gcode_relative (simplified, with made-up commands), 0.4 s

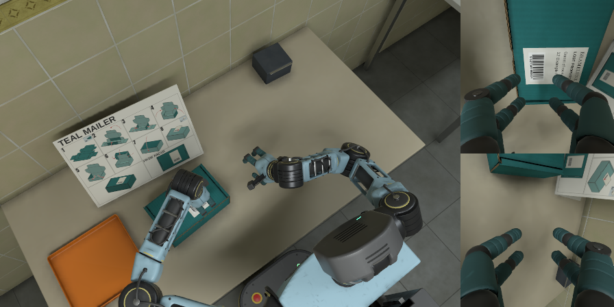R 451 -58 171, 59 5 -81, 81 6 59, 40, tips 18 -28 131, 19 29 131, -19 29 131, -19 -28 131. L 470 145 143, 7 -12 -99, 99 8 6, 41, tips 19 28 131, 19 -30 132, -19 -25 131, -19 25 131. Base. Camera 110 271 1331, 33 -23 -92, -58 -81 -1

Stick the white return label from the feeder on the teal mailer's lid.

T1 G91 G1 X0.0 Y0.6 Z0.0 A0.0 B0.0 C0.0 S40.1
T2 G91 G1 X-19.2 Y90.4 Z34.9 A0.0 B0.0 C0.0 S34.4
T2 M100 (thumb) 0.0 -1.8 -0.1
